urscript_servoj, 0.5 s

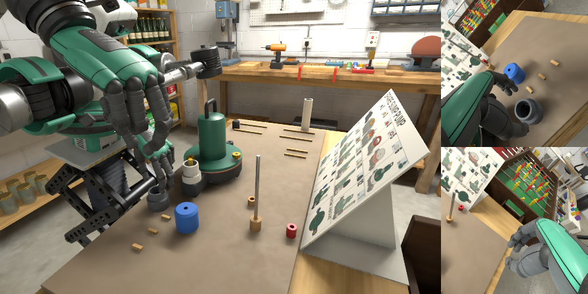R joints 101 68 -52 97 80 -92 21, 540 -354 1125, 0 0 -100, 100 8 0, 16, tips 15 32 124, 24 63 125, 6 62 125, -10 40 66, -22 39 59. L joints 110 0 -96 108 60 -85 96, 380 -170 909, 0 0 -100, -96 27 0, 62, tips 15 -8 124, 24 -85 125, 6 -85 125, -10 -40 66, -21 -39 60. Torso joints 191. Base. Camera 757 -577 1254, -38 81 -43, 91 42 -3
servoj([1.7543, 1.1865, -0.9150, 1.6897, 1.3876, -1.6141, 0.3589]) # right
rq_move(213) # right
set_thumb([0.015, 0.032, 0.124]) # right
set_index([0.024, 0.063, 0.125]) # right
set_middle([0.006, 0.062, 0.125]) # right
set_ring([-0.010, 0.040, 0.066]) # right
set_little([-0.022, 0.039, 0.059]) # right
servoj([1.9230, -0.0027, -1.6701, 1.8911, 1.0462, -1.4799, 1.6831]) # left
rq_move(91) # left
set_thumb([0.015, -0.008, 0.124]) # left
set_index([0.024, -0.085, 0.125]) # left
set_middle([0.006, -0.085, 0.125]) # left
set_ring([-0.010, -0.040, 0.066]) # left
set_little([-0.021, -0.039, 0.060]) # left
set_torso([0.191])
set_base([0.000, 0.000, 0.0000])

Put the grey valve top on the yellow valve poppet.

set_index([0.023, 0.063, 0.126]) # right
set_little([-0.021, 0.040, 0.058]) # right
servoj([1.8865, 0.0005, -1.7164, 1.8990, 0.9943, -1.4570, 1.7079]) # left
set_thumb([0.015, -0.009, 0.124]) # left
set_ring([-0.010, -0.041, 0.065]) # left
set_base([0.000, 0.000, 0.0001])
